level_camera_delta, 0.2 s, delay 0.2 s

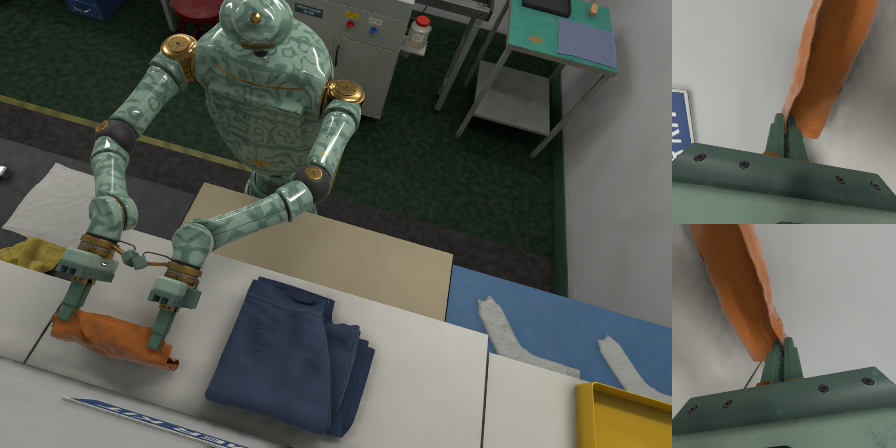R -440 762 170, -25 23 -94, -6 -97 -22, 4. L -267 764 121, -25 24 -94, 7 97 23, 3. Base. Camera 1198, 9 89 46, 99 -10 0

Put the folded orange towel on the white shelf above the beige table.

R501517498505500499502 L500516498504500499499
